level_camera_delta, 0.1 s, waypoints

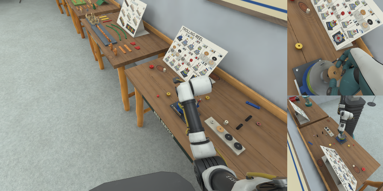R 256 579 486, 0 100 0, 42 0 91, 18, tips 17 24 107, 17 69 108, 6 45 64, -10 42 58, -21 41 52. Base. Camera 1555, 0 76 65, 100 0 0

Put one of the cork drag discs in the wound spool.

R500505500500499500485t500502499i500496498m500500500r501499501l500500500 B500500500
